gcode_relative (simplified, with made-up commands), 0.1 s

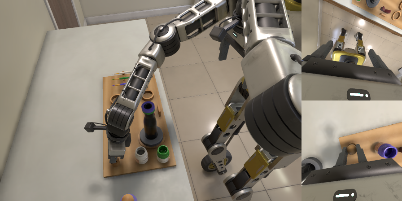R 586 -6 68, 28 -4 -96, -15 -99 0, 28. L 214 29 371, 0 0 -100, 0 -100 0, 110. Base. Camera 535 413 763, -16 -66 -74, -96 29 -5

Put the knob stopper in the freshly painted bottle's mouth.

T1 G91 G1 X-2.9 Y-0.7 Z21.9 A0.0 B-0.2 C0.5 S0.0
